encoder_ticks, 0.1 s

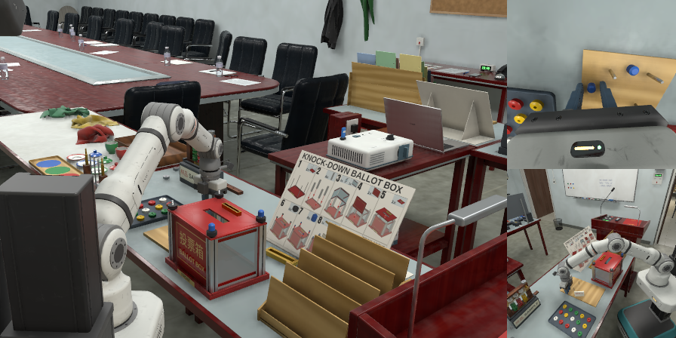R joints 15 56 66 0 58 23, 722 -180 23, 0 0 -100, -61 -79 0, 31. Torso joints 447. Base. Camera -964 -350 755, 95 1 -32, 2 -100 2
2221,2683,2800,2048,2709,2306,31,447,0,0,2048

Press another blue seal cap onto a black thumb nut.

2221,2684,2799,2048,2709,2306,0,447,0,0,2048
